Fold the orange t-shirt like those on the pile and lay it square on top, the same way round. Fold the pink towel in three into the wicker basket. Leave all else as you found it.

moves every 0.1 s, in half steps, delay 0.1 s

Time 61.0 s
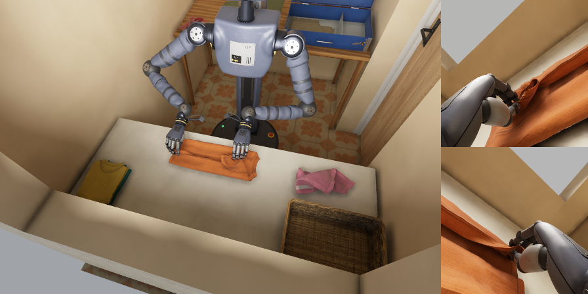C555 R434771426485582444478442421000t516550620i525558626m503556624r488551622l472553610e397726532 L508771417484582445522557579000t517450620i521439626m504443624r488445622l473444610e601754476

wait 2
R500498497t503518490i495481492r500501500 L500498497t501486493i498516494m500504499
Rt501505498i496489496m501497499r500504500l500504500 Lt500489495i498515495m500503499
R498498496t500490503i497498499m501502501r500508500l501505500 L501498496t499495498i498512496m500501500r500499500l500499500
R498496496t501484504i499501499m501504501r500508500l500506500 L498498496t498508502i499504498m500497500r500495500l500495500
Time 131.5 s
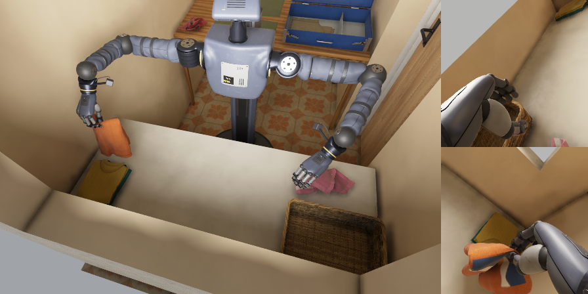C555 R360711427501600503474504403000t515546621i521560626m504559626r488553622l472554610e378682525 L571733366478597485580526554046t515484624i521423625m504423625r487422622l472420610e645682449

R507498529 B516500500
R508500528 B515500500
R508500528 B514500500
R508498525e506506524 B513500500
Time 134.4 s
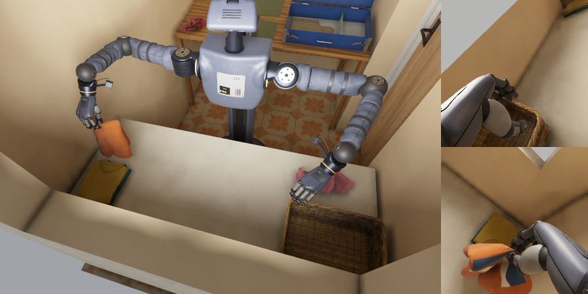C555 R360712425501600504475504403000t515546621i521560626m504559626r488553622l472554610e378683523 L567733351478597485580526554046t515484624i521423625m504423625r487422622l472420610e641682434

R493520471
R492518467
R490516463503500500500
R488514458504500501500
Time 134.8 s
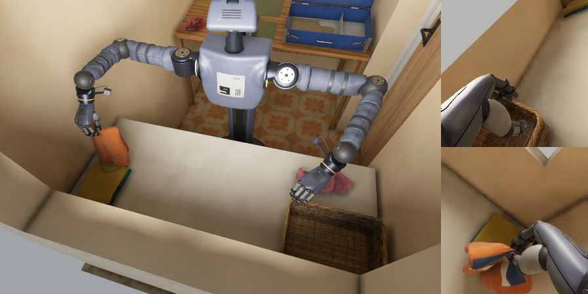C555 R358716419502600505475505403000t515546621i521560626m504559626r488553622l472554610e376683517 L567733350478597485580526554046t515484624i521423625m504423625r487422622l472420610e641682434

R488512456506500500500
R488512456504500498500
R489512454504500498500
R488516453506500500500
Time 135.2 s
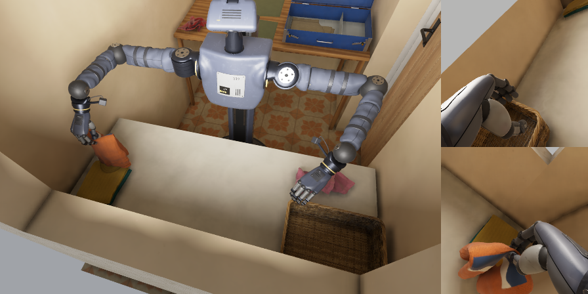C555 R355719410503600509475509404000t515546621i521560626m504559626r488553622l472554610e372683506 L567733350478597485580526554046t515484624i521423625m504423625r487422622l472420610e641682434

R486518454
R488520456504500501500
R488520458506500500500
R488522458504500498500
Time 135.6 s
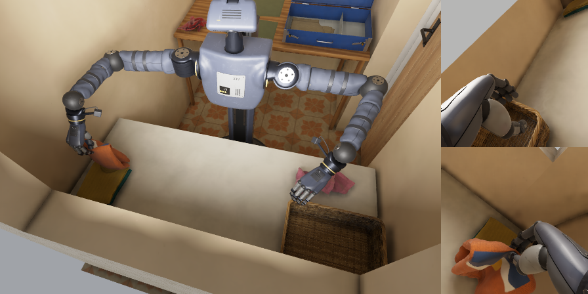C555 R353723400503599512475513404000t515546621i521560626m504559626r488553622l472554610e371684495 L567733350478597485580526554046t515484624i521423625m504423625r487422622l472420610e641682434

R490524460503500500500
R490524463503500500500
R492524467503500500500
R492524469503500500500
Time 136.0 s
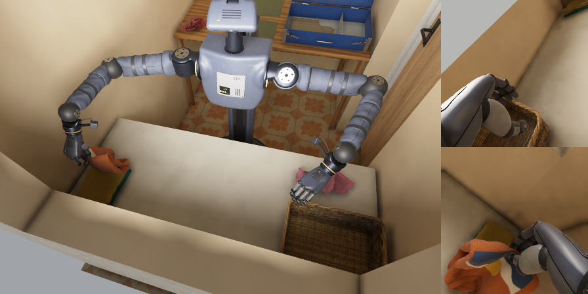C555 R350728391504599516475516405000t515546621i521560626m504559626r488553622l472554610e370686484 L567733350478597485580526554046t515484624i521423625m504423625r487422622l472420610e641682434

R492522472e502496470
R494522476502502501500e503498471
R494520479
R496518483501500498500
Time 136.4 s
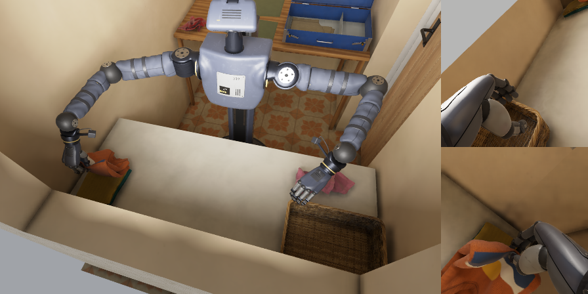C555 R349733385504598518475518405000t515546621i521560626m504559626r488553622l472554610e371686477 L567733350478597485580526554046t515484624i521423625m504423625r487422622l472420610e641682434

R497510492
hold
hold
hold
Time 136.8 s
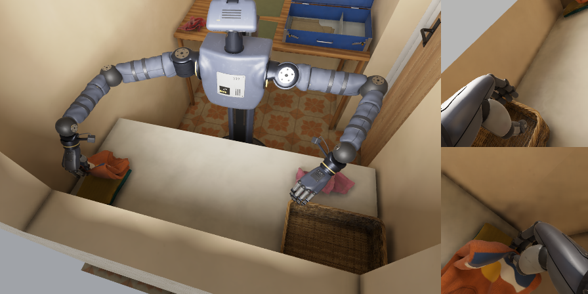C555 R348736383505598518475519405000t515546621i521560626m504559626r488553622l472554610e372687474 L566733350478597485580526554046t515484624i521423625m504423625r487422622l472420610e641682434

hold
R498506493502500501500
R496514486
R494520482
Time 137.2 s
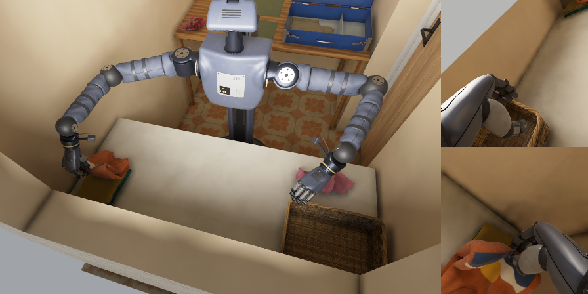C555 R348736383505598518475519405000t515546621i521560626m504559626r488553622l472554610e372687473 L567733351478597485580526554046t515484624i521423625m504423625r487422622l472420610e641682434

R493522481501500498500
R493524478503500500500
R493526478503500500500
R493530478503500500500
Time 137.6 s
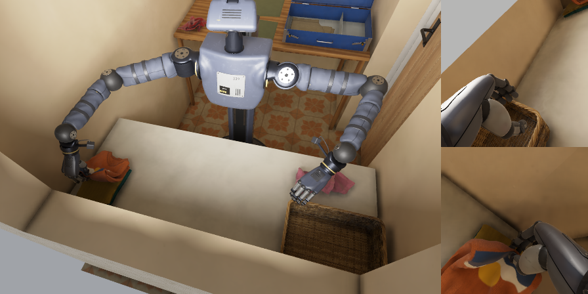C555 R346741378505598520475520405000t515546621i521560626m504559626r488553622l472554610e373689467 L567733350478597485580526554046t515484624i521423625m504423625r487422622l472420610e641682434

R493532478
R493532478
R491532479503500500500
R493530481
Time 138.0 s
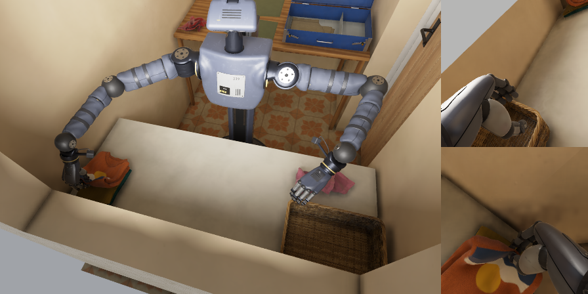C555 R345748374506598521475522406000t515546621i521560626m504559626r488553622l472554610e375691460 L567733350478597485580526554046t515484624i521423625m504423625r487422622l472420610e641682434

R494532482
R493530484
R495526485500500500500
R496524489
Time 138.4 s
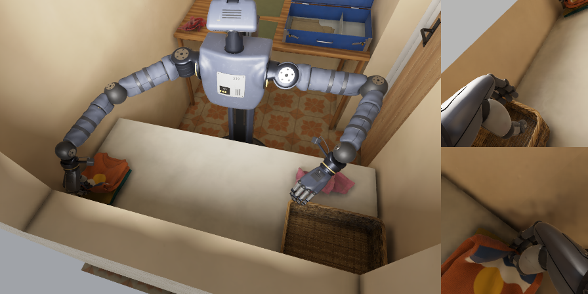C555 R343755370506597522475523406000t515546621i521560626m504559626r488553622l472554610e379695453 L567733350478597485580526554046t515484624i521423625m504423625r487422622l472420610e641682434

R497520492502500501500
R498512496
hold
hold
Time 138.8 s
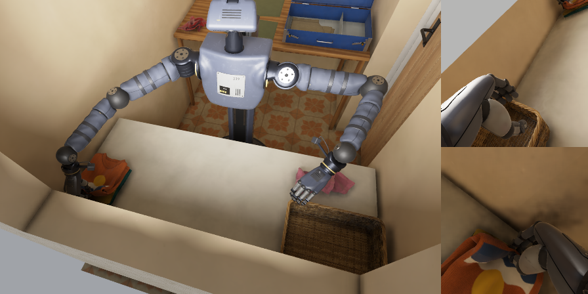C555 R342759368506597523475524406000t515546621i521560626m504559626r488553622l472554610e381696449 L567733350478597485580526554046t515484624i521423625m504423625r487422622l472420610e641682434

R500498500
hold
hold
R500498497
hold
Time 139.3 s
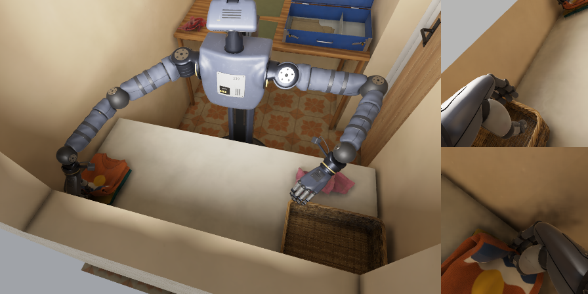C555 R342759368506597523475524406000t515546621i521560626m504559626r488553622l472554610e381696449 L567733350478597485580526554046t515484624i521423625m504423625r487422622l472420610e641682434

hold
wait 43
R501504498498500499500
R502510494497498500500
R502512494496498502500
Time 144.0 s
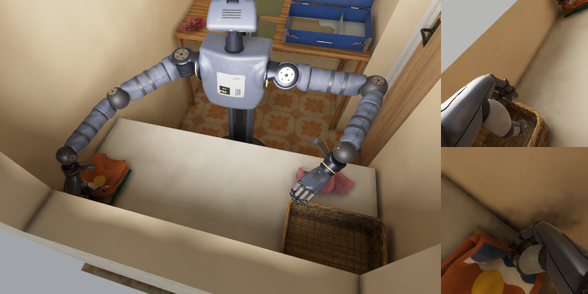C555 R342759367506597523475524406000t515546621i521560626m504559626r488553622l472554610e382697448 L567733350478597485580526554046t515484624i521423625m504423625r487422622l472420610e641682434

R502510494496498502500
R500506497
hold
hold
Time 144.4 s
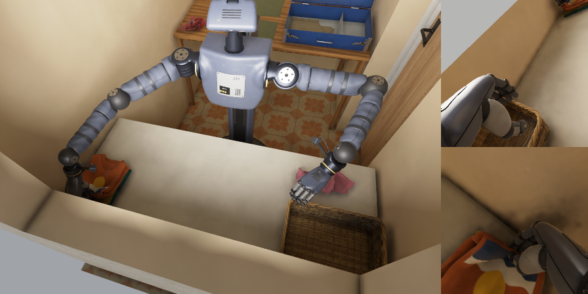C555 R343761366505598521477521405000t515546621i521560626m504559626r488553622l472554610e382698448 L567733350478597485580526554046t515484624i521423625m504423625r487422622l472420610e641682434

hold
R500500500498500499500
R500500497497500500500t502516493i499484494m501492496r500501500l500501500
R498500496497500500500t501501499i499492497m500496498r500504500l500505500
R498500496497500500500t500488503i500500499m500502499r500507499
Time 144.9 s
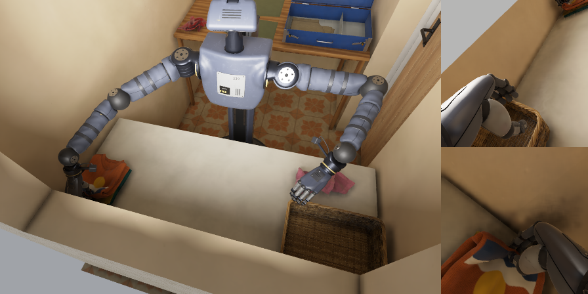C555 R343761366505598520477520405000t515545621i521560626m504559626r488553622l472555610e382698448 L567733350478597485580526554046t515484624i521423625m504423625r487422622l472420610e641682434

R500500497497500500500t500486503i500501499m500503499r500508499l500508500
R500500497497500500500t500487503i500503500m500504500r500506500
R500500497497500500500t500491501i500505500m500504500r500506500l500507500
R498500496497500500500m500503500l500505500
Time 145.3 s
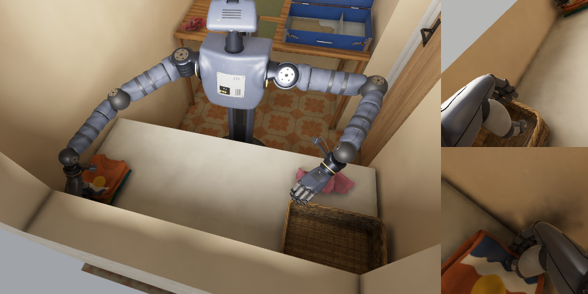C555 R342761365505598518477518405014t515533624i521561625m504562625r488561621l472562610e382698449 L567733350478597485580526554046t515484624i521423625m504423625r487422622l472420610e641682434

Ri500504500m500504500r500504500l500505500
R500500497497500503500t500498499i500503500r500504500l500504500
R500500497496500502500t500497500i500504501m500504501r500504500l500504500
R498500499t500497500i500504500m500504500r500504500l500503500
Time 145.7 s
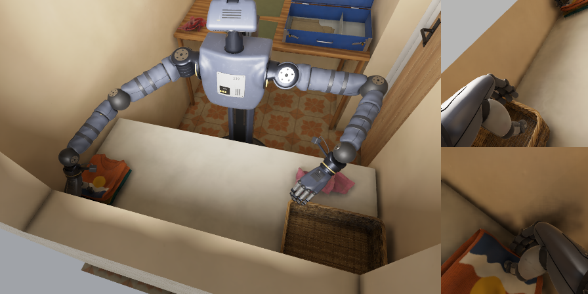C555 R342761364504599516476516404023t515528624i521566625m504566625r488566621l472569610e382699449 L567733350478597485580526554046t515484624i521423625m504423625r487422622l472420610e641682434

R498500496497500500500t500496500i500504500m500505500r500504500l500504500
Ri500503500m500503500
hold
Rt500499500
